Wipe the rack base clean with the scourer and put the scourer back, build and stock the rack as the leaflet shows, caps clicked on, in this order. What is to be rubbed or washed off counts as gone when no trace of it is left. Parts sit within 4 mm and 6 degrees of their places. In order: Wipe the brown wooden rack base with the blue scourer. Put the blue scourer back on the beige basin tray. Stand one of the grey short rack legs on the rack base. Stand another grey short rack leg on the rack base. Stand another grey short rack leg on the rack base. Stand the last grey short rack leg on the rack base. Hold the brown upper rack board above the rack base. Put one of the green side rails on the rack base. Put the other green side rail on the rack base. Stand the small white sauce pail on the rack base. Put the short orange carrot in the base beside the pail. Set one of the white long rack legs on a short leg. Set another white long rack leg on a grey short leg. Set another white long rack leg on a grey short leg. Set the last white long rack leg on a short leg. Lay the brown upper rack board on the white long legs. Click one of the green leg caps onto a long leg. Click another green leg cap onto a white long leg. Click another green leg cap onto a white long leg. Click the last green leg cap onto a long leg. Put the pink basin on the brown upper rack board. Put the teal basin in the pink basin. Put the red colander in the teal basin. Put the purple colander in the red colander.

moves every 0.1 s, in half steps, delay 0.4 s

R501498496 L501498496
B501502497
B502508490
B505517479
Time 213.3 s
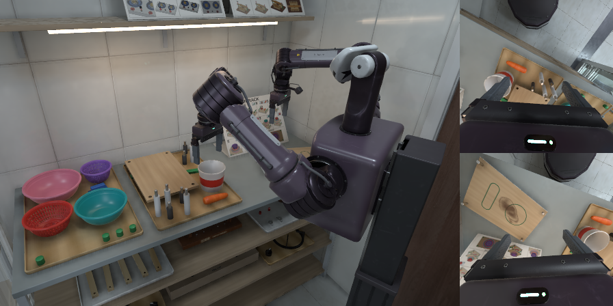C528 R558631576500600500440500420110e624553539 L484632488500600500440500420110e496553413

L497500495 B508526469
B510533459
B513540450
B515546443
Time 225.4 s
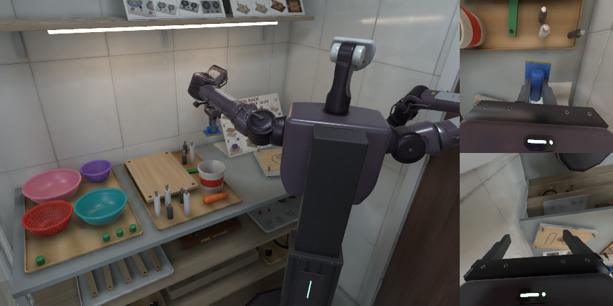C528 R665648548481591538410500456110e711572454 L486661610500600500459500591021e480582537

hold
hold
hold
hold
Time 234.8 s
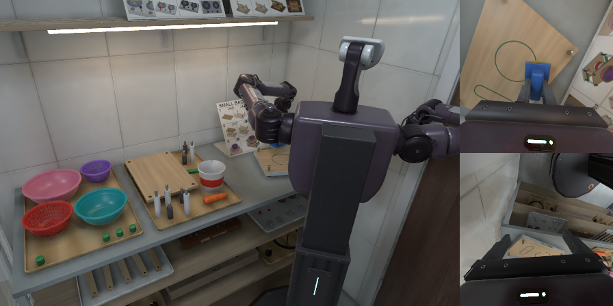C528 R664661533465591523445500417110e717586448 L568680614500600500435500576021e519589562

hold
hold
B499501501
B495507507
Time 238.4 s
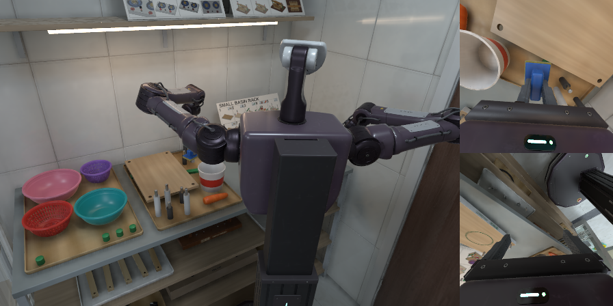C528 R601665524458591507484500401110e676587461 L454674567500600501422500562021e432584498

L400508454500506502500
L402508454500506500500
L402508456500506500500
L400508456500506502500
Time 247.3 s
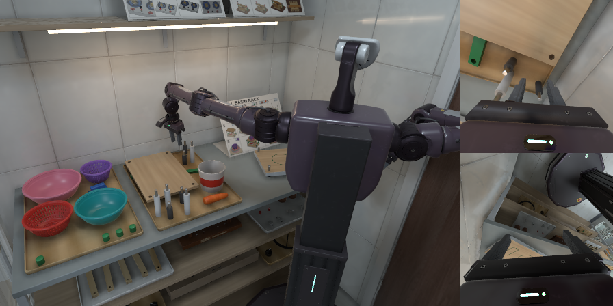C528 R660665532462591517459500409110e716587452 L436679607506599515422495562043e474600537

L518498527509468494500
L516498527509468494500
L516498525511470494500
L513498520509476494500
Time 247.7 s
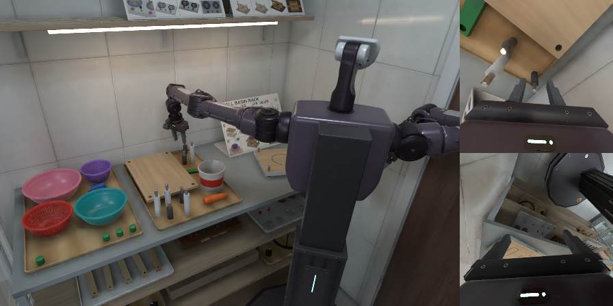C528 R660665532462591517459500409110e716587452 L439679614507597524409496541043e472601533

L509498514505482497500
L506498507503490497500
hold
hold
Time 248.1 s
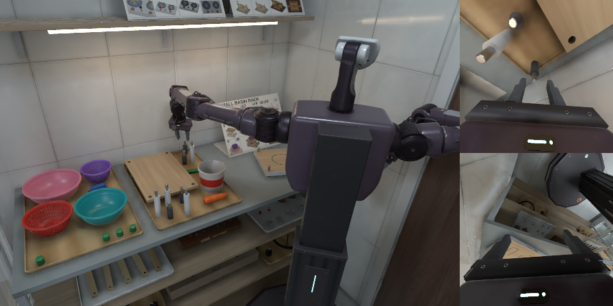C528 R660665532462591517459500409110e716587452 L442680620505595532402499518043e471602531

hold
L503524497500500502500
L504550499
L504560499
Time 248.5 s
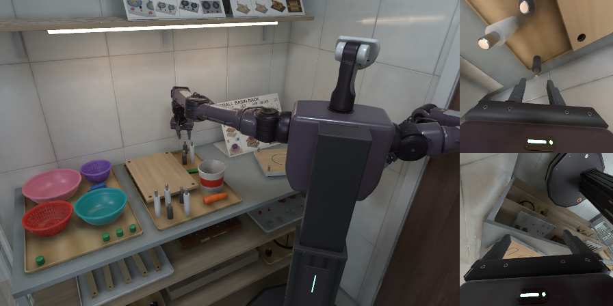C528 R660665532462591517459500409110e716587452 L443680622504594534401500512043e470603531

L502556500
L502546498500500500500
L501532496500500500460
L501516496500500500460
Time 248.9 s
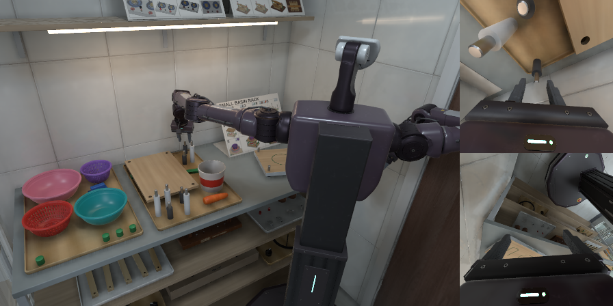C528 R660665531462591517459500409110e716587452 L443687622504594534401500511043e471605532

L502502500500500500460
hold
L502498498500500500472
L501498496
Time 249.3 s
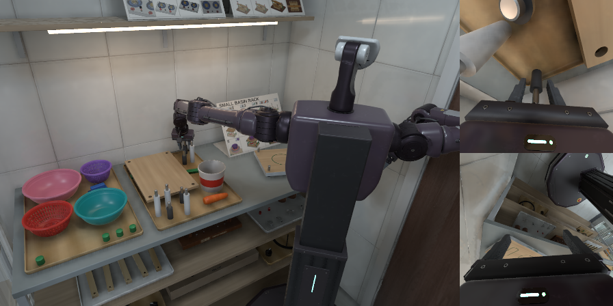C528 R660665532462591517459500409110e716587452 L443697622504594534401500512043e473608534

hold
hold
hold
hold
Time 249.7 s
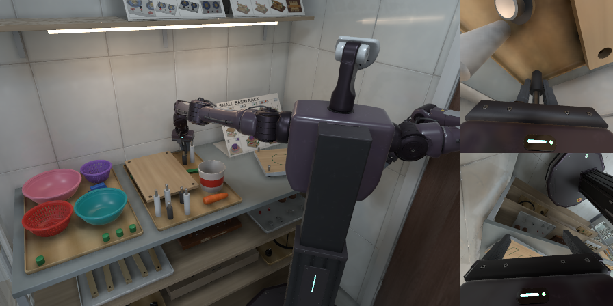C528 R660665532462591517459500409110e716587452 L443697622504594534401500512023e473608534

L503468497
L509438496
L534426497500504500500
L558428495500510500500
L577432495500512500500e486478474
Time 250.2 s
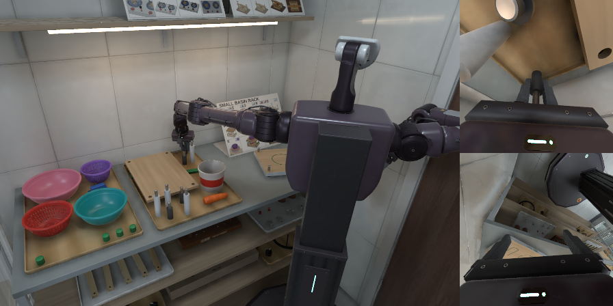C528 R660665532462591517459500409110e716587452 L444695622504594534401500511023e472607533

L585436496500512500500
L587438495500512500500
L587440495500514500500
L587438495500514500500
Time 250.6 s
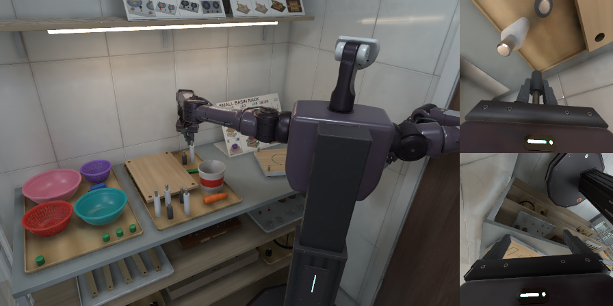C528 R660665531462591517459500409110e716587452 L454680622506594534401500517023e468602527

L587438493500512500500
L591444494500514498500
L595456495500514498500
L601476494500516500500
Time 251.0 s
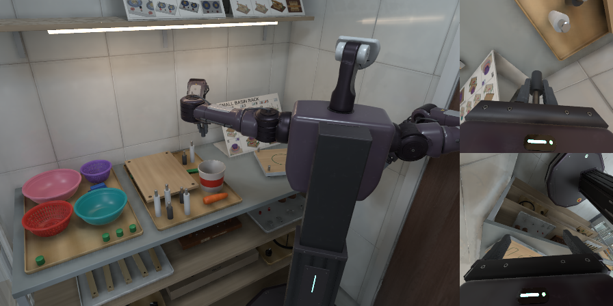C528 R660665532462591517459500409110e716587452 L473666621508594533404499527023e467600525

L603496494500516500500e516492525
L601518494500514500500e516494527
L599530495500514500500e519498531
L597538493500516498500e521500532
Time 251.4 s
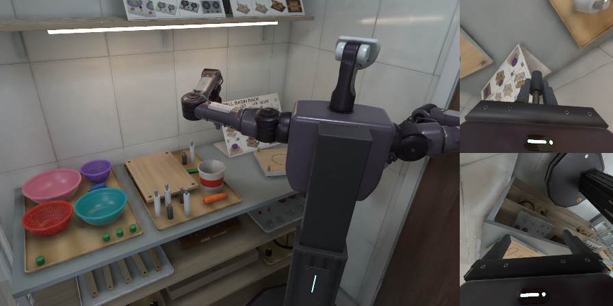C528 R660665531462591517459500409110e716587452 L494657621512594532407499537023e469599528

L595540493500516498500
L595540493500514500500
L595540493500514500500
L591538494502514500500
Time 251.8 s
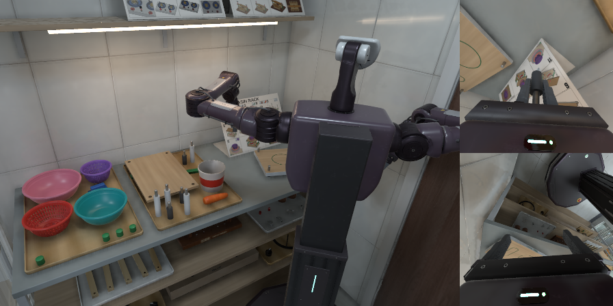C528 R660665532462591517459500409110e716587452 L516664620515594530412499547023e472598534

L581538495502512500500
L552540495500508500500
L524540497
L506524499
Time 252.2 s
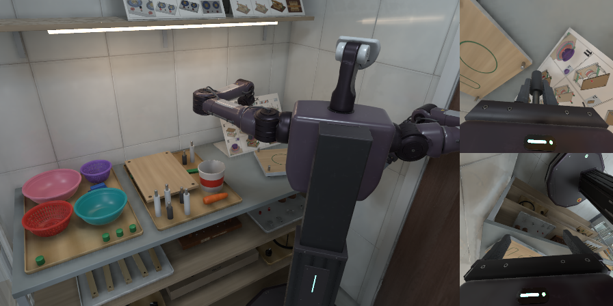C528 R660665532462591517459500409110e716587452 L537673620519594528417499556023e479600542

hold
hold
hold
hold
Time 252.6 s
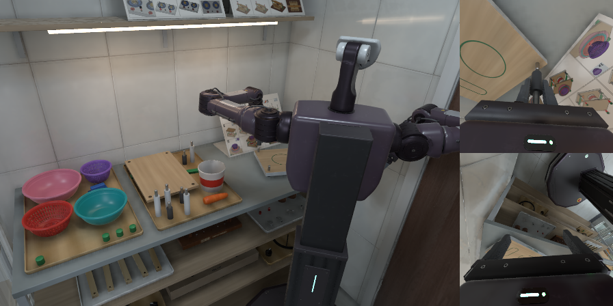C528 R660665532462591517459500409110e716587452 L545681620519594527420499559023e482602546

hold
L498500498
L496500499
hold
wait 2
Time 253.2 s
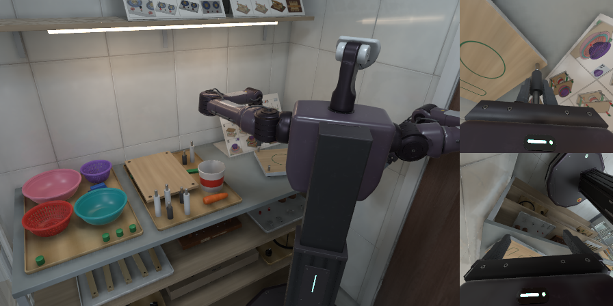C528 R660665532462591517459500409110e716587452 L545681620519594527420499559023e482603546

L500500498
L502504498502500498500
L502508498
L502510498e503498503
L500510498
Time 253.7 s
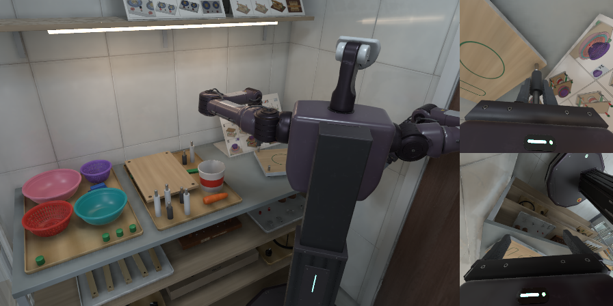C528 R660665532462591517459500409110e716587452 L544681620519594527419499559023e482603546

L500508498
L500510498
L500510498
L500510498
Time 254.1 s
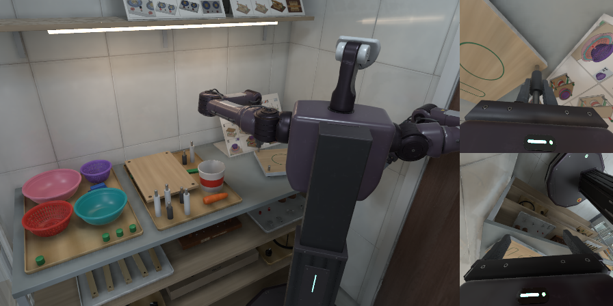C528 R660665532462591517459500409110e716587452 L544684620520594528420500559023e482603546

L500508498
L500508498
L500510498
L500510498
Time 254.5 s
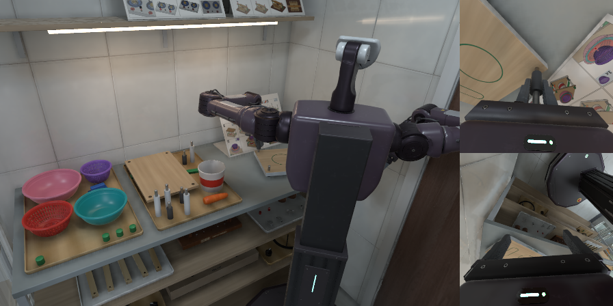C528 R660665532462591517459500409110e716587452 L544686620520594528419500559023e482604546

L500508498
L500508498
L500510498
L500510498
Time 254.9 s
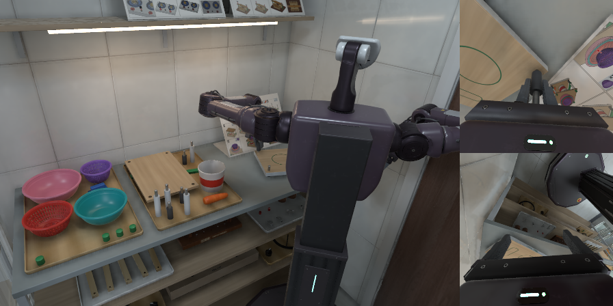C528 R660665532462591517459500409110e716587452 L544689620520594528420500559023e483604546

L500506498
hold
hold
hold
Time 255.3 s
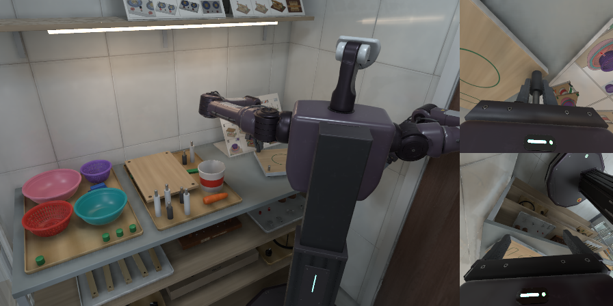C528 R660665532462591517459500409110e716587452 L544691620521594528420500559023e483605546

L499504496500500500521
hold
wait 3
L500494498
L500466498
